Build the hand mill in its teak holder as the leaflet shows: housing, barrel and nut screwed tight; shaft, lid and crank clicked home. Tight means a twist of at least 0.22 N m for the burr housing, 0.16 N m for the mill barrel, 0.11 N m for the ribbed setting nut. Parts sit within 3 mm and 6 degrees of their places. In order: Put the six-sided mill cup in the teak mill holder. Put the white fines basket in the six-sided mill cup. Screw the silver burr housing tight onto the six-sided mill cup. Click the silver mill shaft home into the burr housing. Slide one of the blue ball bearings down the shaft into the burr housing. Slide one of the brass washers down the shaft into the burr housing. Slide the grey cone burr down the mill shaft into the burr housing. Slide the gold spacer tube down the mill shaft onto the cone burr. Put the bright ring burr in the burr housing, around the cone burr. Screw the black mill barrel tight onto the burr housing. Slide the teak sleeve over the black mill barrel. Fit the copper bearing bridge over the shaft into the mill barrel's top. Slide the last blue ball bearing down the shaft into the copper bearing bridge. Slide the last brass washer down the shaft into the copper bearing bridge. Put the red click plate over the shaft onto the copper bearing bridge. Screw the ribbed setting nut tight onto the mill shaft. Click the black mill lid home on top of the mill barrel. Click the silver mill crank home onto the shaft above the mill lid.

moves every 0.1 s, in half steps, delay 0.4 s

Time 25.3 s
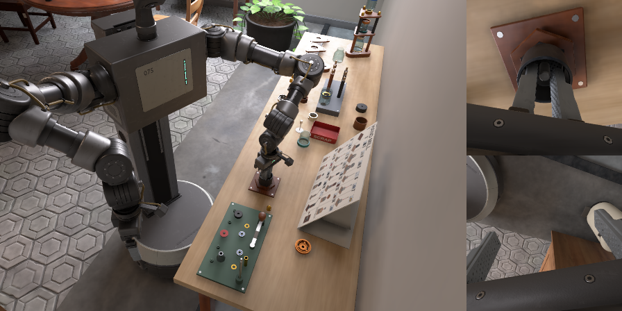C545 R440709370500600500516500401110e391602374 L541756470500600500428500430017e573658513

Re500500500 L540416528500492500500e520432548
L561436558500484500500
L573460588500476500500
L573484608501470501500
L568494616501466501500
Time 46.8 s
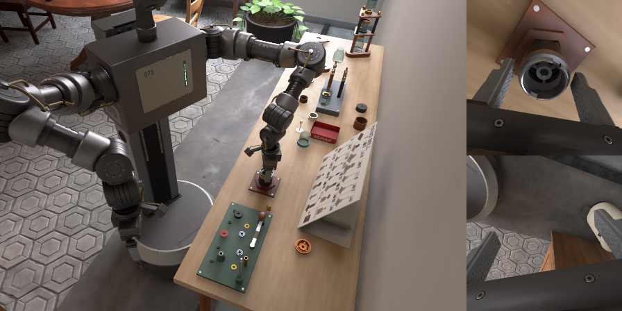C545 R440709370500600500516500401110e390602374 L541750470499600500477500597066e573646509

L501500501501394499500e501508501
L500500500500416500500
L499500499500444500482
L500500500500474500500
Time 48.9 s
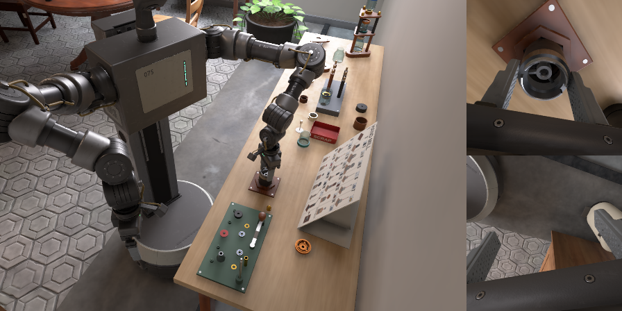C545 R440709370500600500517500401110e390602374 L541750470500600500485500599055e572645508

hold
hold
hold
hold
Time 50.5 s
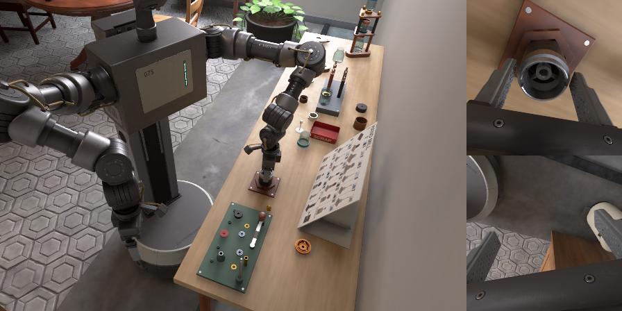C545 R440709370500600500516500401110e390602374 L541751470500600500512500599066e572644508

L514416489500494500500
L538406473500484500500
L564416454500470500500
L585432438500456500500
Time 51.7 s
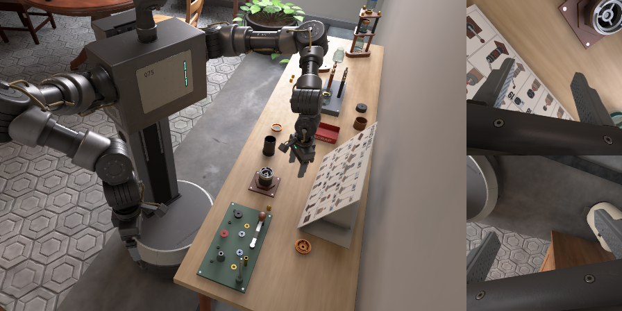C545 R440709370500600500516500401110e390602374 L570722450499600500464499593056e568627505

L506498497
hold
L500500500
hold
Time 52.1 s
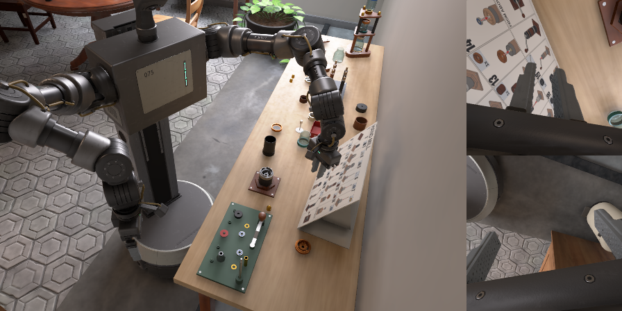C545 R441709370500600500516500401110e390602374 L582717441499600500452500588020e564628497

L500500500500498500500
hold
hold
hold
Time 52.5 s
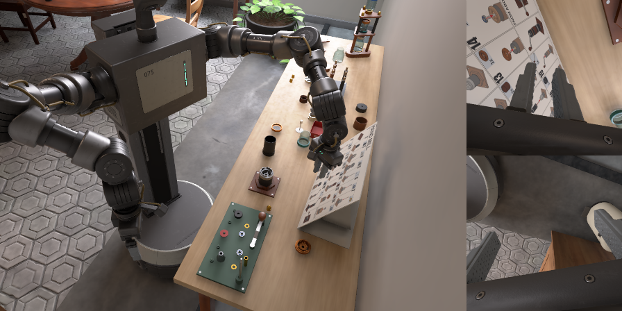C545 R440709370500600500517500401110e390602374 L582717441500600500452500588020e564628497

B500500493
B500500481
R497500500 L497500497 B500500466
B500500454
B500500442
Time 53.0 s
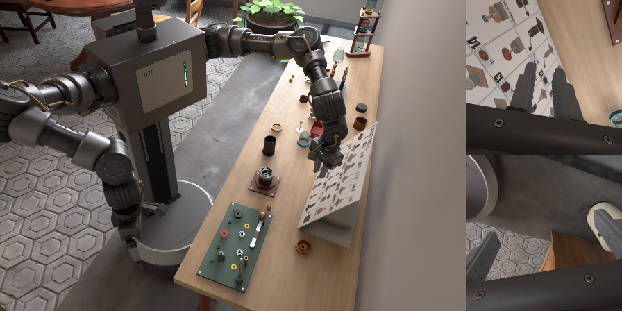C545 R440709370500600500516500401110e389602374 L582717441500600500452500588020e564628497

R496500499 L497498497 B500500433
L499498499500502500500 B500500426
B500500423
R499500501 B500500421
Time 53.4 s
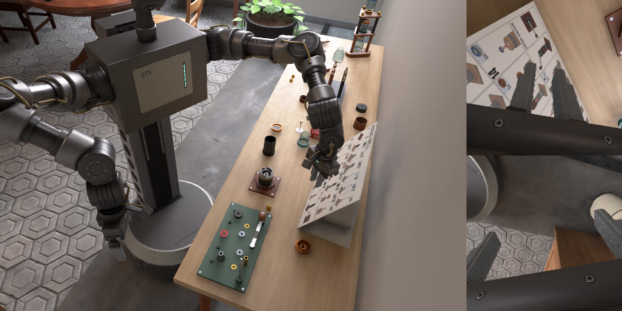C545 R426709369500600500506500400110e373602380 L574717425500600500461500592020e560628480

L499500501 B500500422
B500500426
B500500431
B500500440
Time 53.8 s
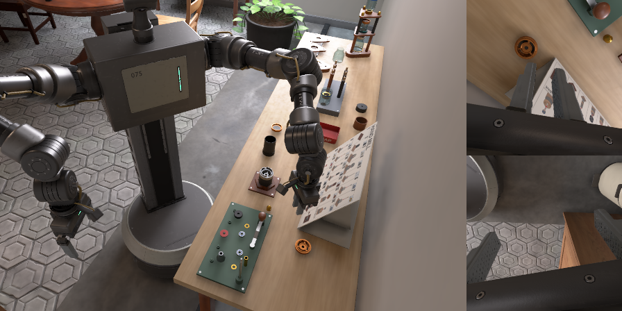C545 R394709373500600500485500401110e344603395 L551717396499600500482500598020e549628451

B500500451
R503498500 L504500501 B500500464
B500500477
R504498499
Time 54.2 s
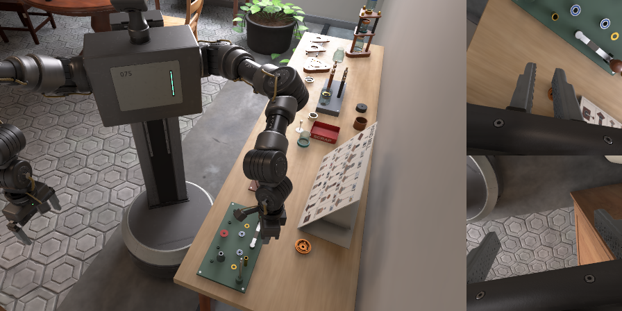C545 R365709382500600500465500406110e322603414 L524717372500600500503500600020e534628428

R504500499 L504500501500498500500
R504500499
hold
hold
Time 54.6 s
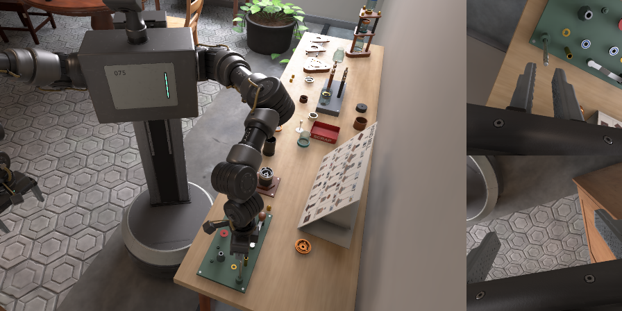C545 R353709389500600500456500410110e315602422 L510717364500600500512500599020e528628420

R499500501
hold
hold
Re501494493 L501504501
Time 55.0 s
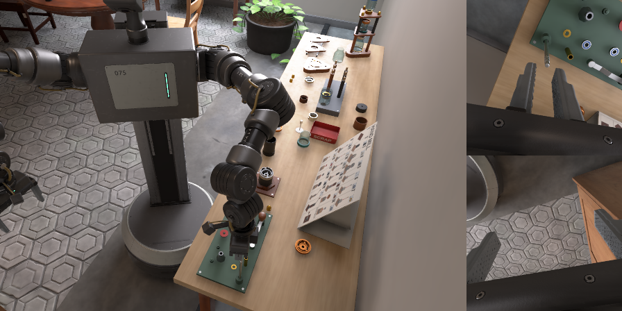C545 R354709388500600500456500410110e316602421 L511717364500600500511500599020e528628421

L508528506
L516556507500498500500
L517586509
L511592503
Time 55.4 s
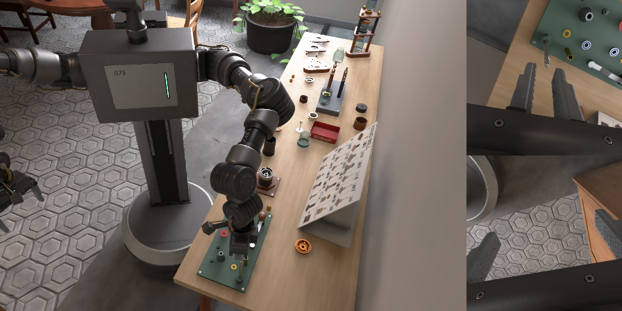C545 R354709388500600500456500410110e316602421 L511717364500600500511500599020e528628421

L504596501
L500590500
L499574501
L499554501
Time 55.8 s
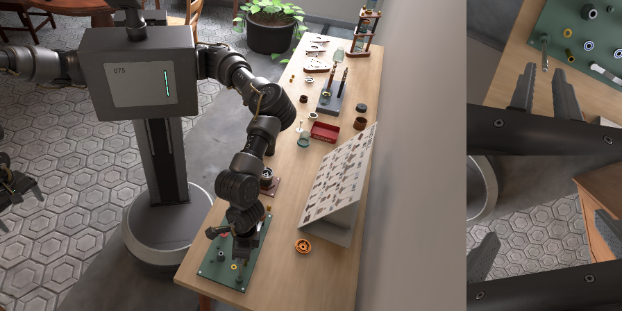C545 R354709388500600500456500410110e316602420 L513729365500600500510500599020e530636420

L500530500
hold
hold
L500498500500500500480
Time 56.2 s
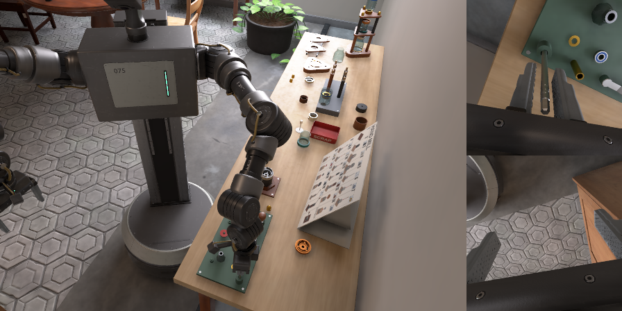C545 R354709388500600500456500410110e316602420 L513747366500600501510499599020e528647418

hold
hold
hold
hold
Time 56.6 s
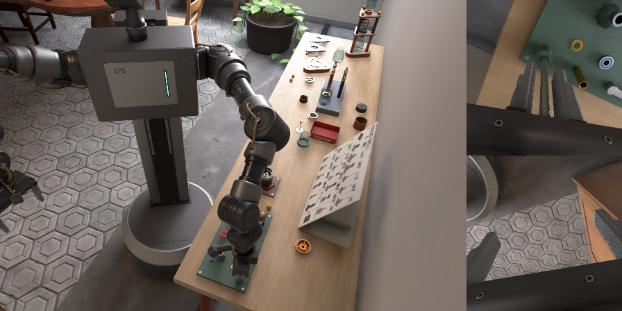C545 R354709388500600500456500410110e316602420 L513748366500600500510500599020e528648418

hold
R528494506e506508492 L500474500
R557488511e521506482 L499444501
R581492516e544500470 L501408504
R588498517e557502463 L504390516
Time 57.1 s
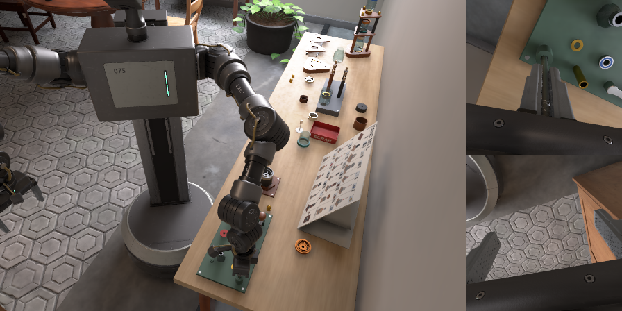C545 R354709388500600500456500410110e316602420 L513748365500600500510500599007e528648418

R579506517e551510463 L508394545500500500500
R561506513e533518470 L514412579
R534504509e514516483 L518440609
L521464623501502501500
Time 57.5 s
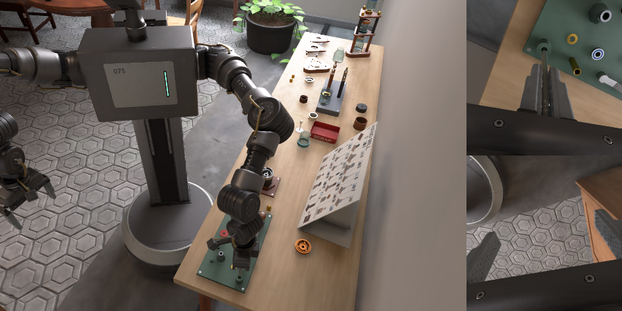C545 R367708391500600500456500410110e323602415 L514733366500600500510500599007e531637420

L521486632
R500500500 L521496632
L521506626
L519510616501502499500e559500560
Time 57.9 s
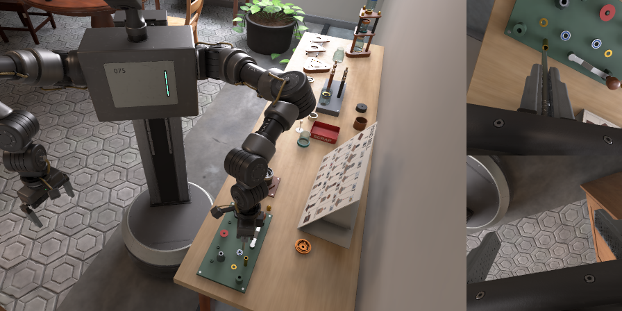C545 R376709393500600500456500410110e327605411 L517720385500600499511501599007e548626432

L517512596e545504548
L511510574e534504537
L507506541e518504521
L501504516
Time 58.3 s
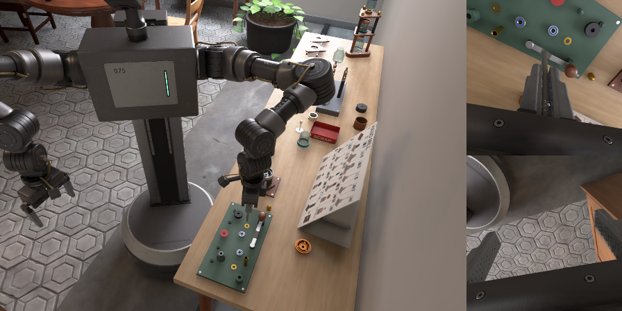C545 R376709393500600500456500410110e327605411 L520720409500600499512501599007e563625445

hold
hold
hold
hold
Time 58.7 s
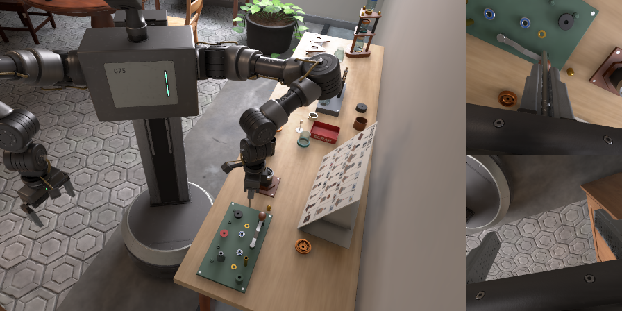C545 R376709393500600500456500410110e327605411 L522721419500600500512500599007e567626451

B500500499
B500500492
B500500479
R497500500 B500500463
L496498499 B500500449
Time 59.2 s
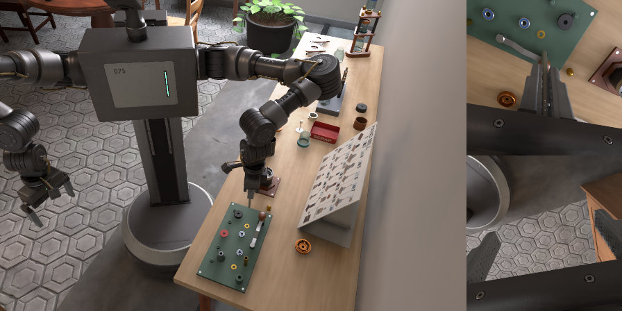C545 R376709393500600500456500410110e327605412 L522722419500600500512500599007e567626450

R493502501 B500500437
L496498499 B500500429
B500500424
B500500423
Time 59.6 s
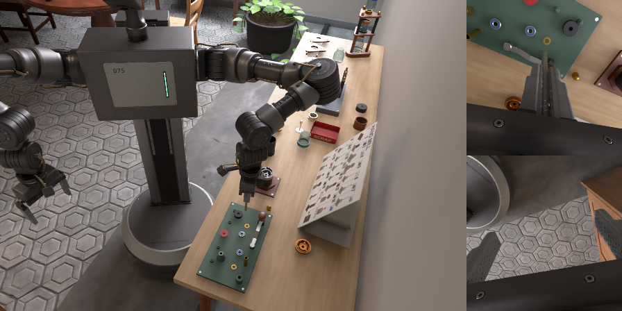C545 R367709397500600500450500413110e318605421 L515722413500600500519500598007e560626438

B500500426
B500500433
R501498501 B500500441
B500500453
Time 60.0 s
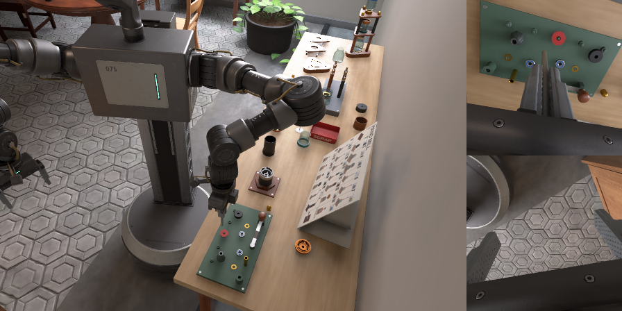C545 R344709411500600500433500425110e301605446 L492722397500600500539500592007e541626411

R503498500 B500500467
L503500500 B500500484
R504500496 L506500500 B495500495
B484500501
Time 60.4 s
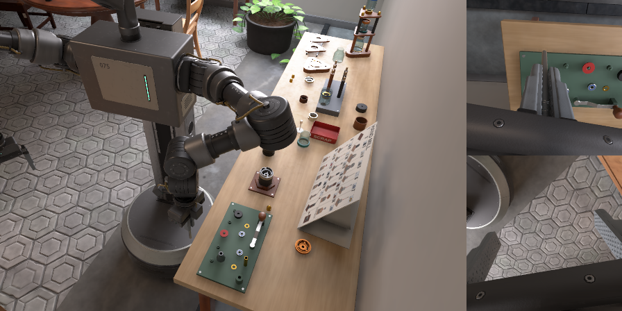C545 R326709429500600500421500439110e291605469 L469721387500600500555500583007e521626393

B469500501
B455500500
L503492511499500501500 B445500499
B438500498
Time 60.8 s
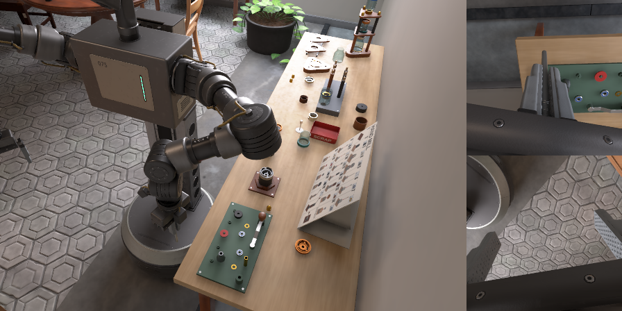C545 R323709433500600500418500443110e291605475 L464722385500600500559500581007e519626393

B436500498
B438500498
L499502499 B445500498
B454500498
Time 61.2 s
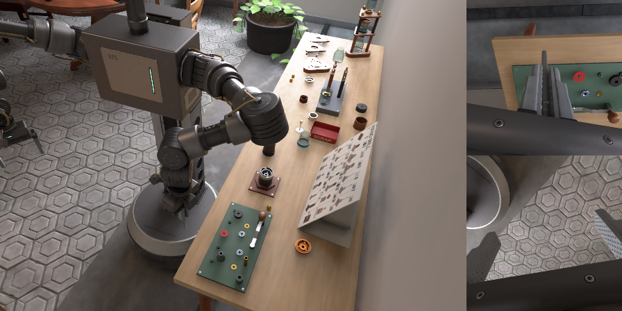C545 R330709452500600500418500443110e298605494 L471721404500600500559500581007e527626412

B466500499
B481500500
B494500504
B500500514
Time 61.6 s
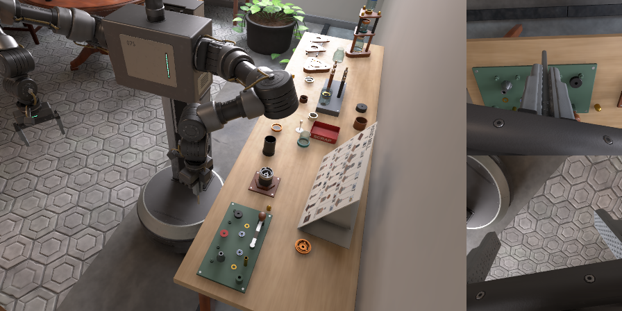C545 R339709475500600499418500443110e306605517 L479721427500600500559501580007e534626433

B501500529
L503500500 B500500544
R506496503 L507498504 B500500557
R506496500 L507498504 B500500567
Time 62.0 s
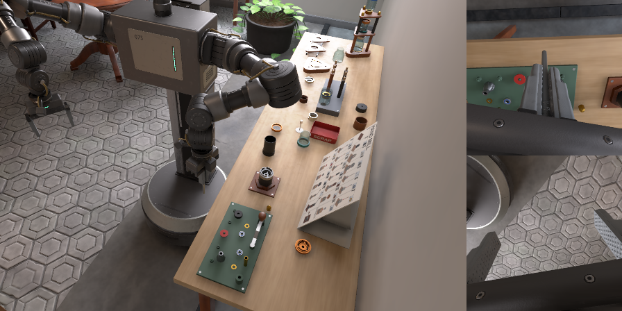C545 R342709481500600499418500443110e309605520 L482721433500600500559500581007e537626439

B500500573
B500500576
L500500500500498500500 B500500576
B500500572
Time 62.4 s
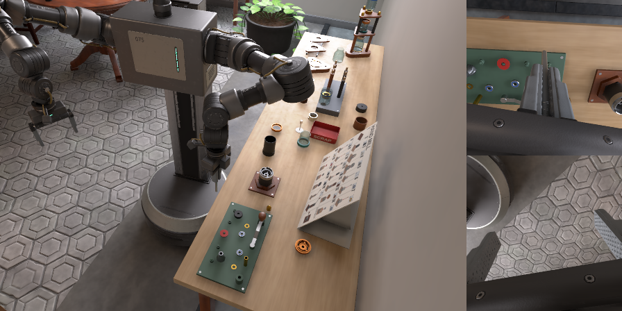C545 R353709468500600500426500432110e317605499 L499721439500600500548500588007e555626454

B500500565
B500500555
L497498500 B500500543
L496498499 B500500529
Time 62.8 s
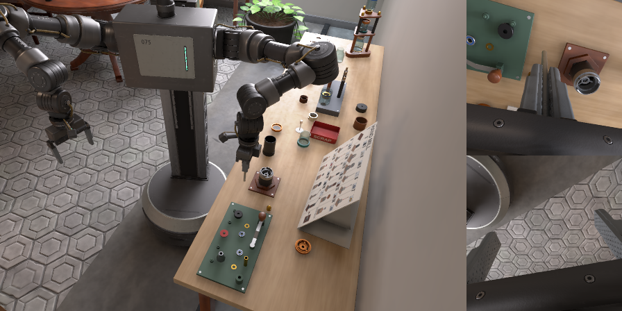C545 R376709450500600500443500418110e333605473 L524722454500600500527500596007e576626481

R496500501
R494500503 L496498499501502499500
hold
hold
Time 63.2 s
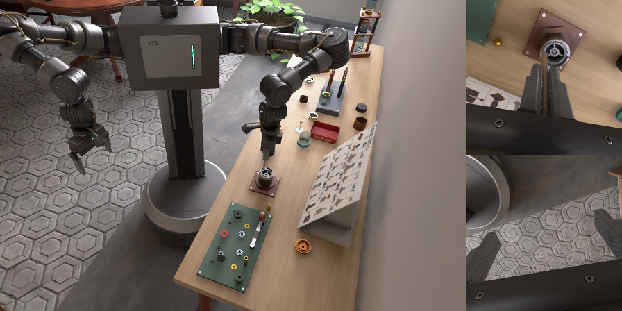C545 R393709441500600500455500411110e346605460 L540722467500600500512500599007e586626499

hold
hold
R473492496 L506508506
R443488489 L508516511500498500500
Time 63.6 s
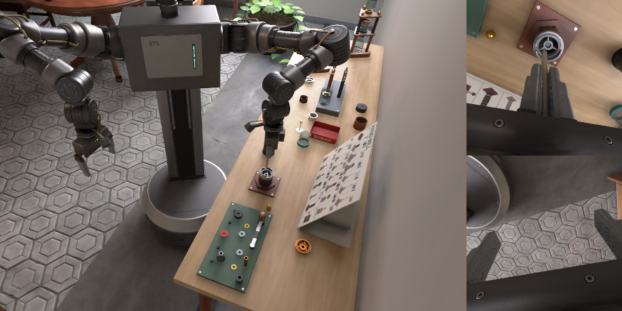C545 R394709441500600500456500410110e346605460 L540721468500600500512500599007e585626498

R417494484 L507524513
R411502484 L504526510
R421508486 L503524506500498500500
R441508489 L501514501
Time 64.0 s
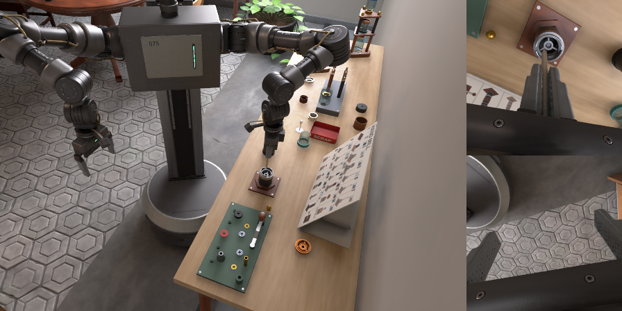C545 R391708440500600500456500410110e342605462 L541723468500600501512499599007e586627499

R466504494
R486500497
L501500501
hold
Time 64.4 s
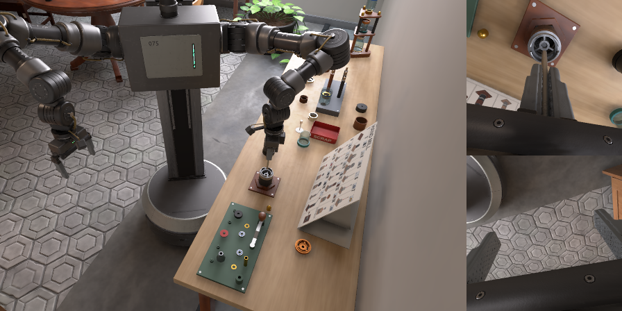C545 R375709437500600500456500410110e331607468 L542727470500600500511500599007e587630499

hold
L500516500
L497532500
L499538501499500501500
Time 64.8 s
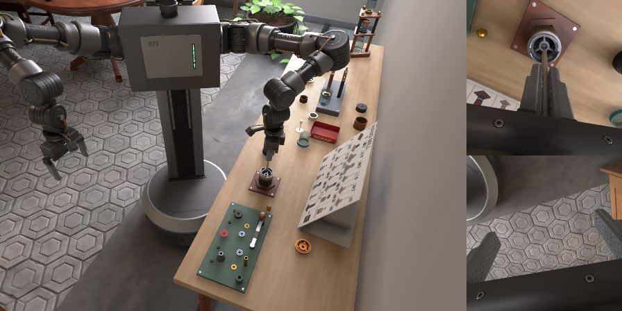C545 R372709437500600500456500410110e330607468 L542728470500600500510500599007e587630499

L500530500
L503522500
L500518500
L497518500
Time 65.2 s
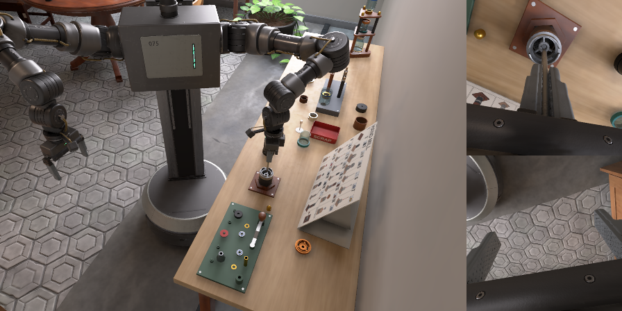C545 R372709437500600500456500410110e330607468 L542732470500600501511499599007e587634498

L500520500
L500524500
L500528500500500500500
L500530500
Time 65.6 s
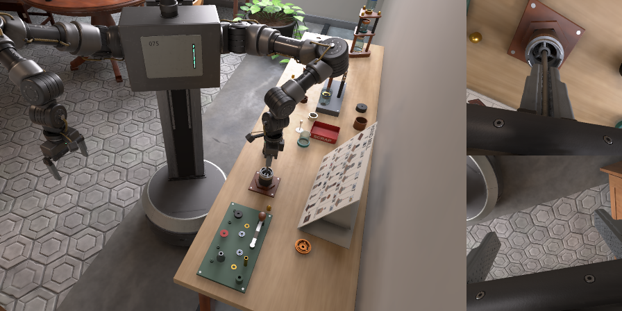C545 R372709437500600500456500410110e330607468 L542736470499600500510500599007e587637497

hold
L501518501e507520504
L501508501e506520506
L501500501
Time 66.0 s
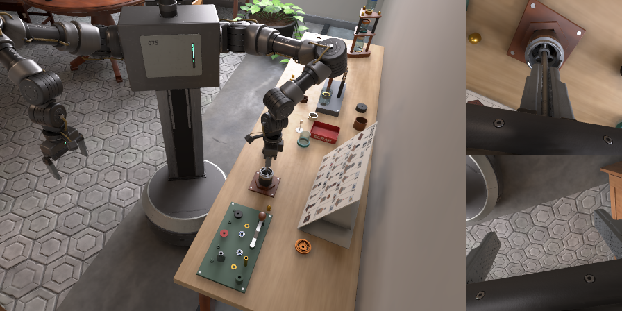C545 R372709437500600499456500410110e330607468 L542737470500600500511500599007e586637497

L500492500
L500490500
L500490500
hold
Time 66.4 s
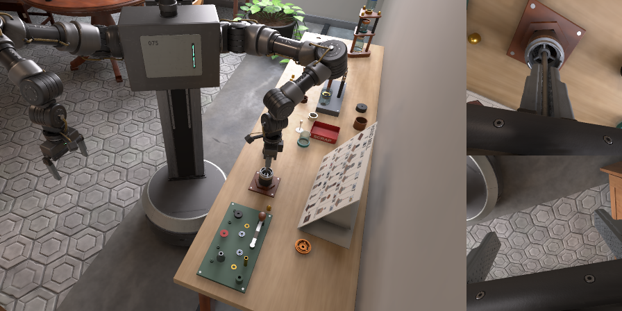C545 R372709437500600500456500410110e330607469 L542737470500600500511500599007e587639498

hold
hold
L500502500
L500506500500500500513
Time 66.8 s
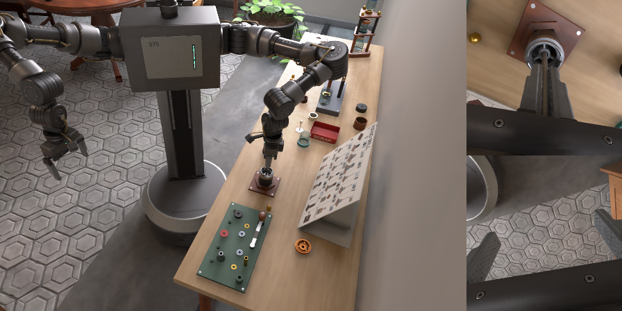C545 R372709436500600500456500410110e330607469 L542736470500600500511500599007e587638498

L500506500
hold
hold
L500496500
L500466500
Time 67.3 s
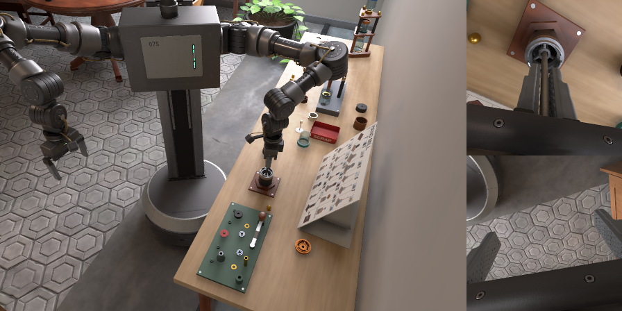C545 R372709437500600500456500410110e330607469 L542737470500600500511500599020e587639498

L500432500
L500398500
L499380501e500418525
L496376493499494501500e494404528
L490386479500486506500e484412521
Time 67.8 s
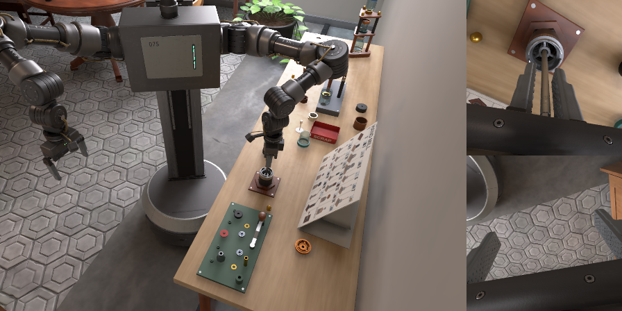C545 R372709436500600500456500410110e330607469 L542731470500600500511500599020e588635499

L473436445501472510500
L458492412501458516500
L448540391500446523500
L449562390496438527513
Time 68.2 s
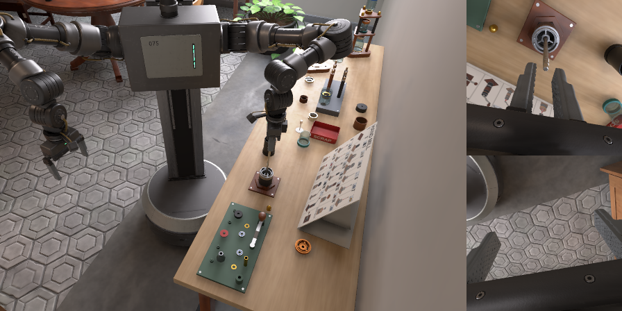C545 R372709437500600500456500410110e330607468 L541707468498600499506501600020e587619505

L452574395490432527500
L455578401486428525500
L458580401483428525500
L458584401482428524500
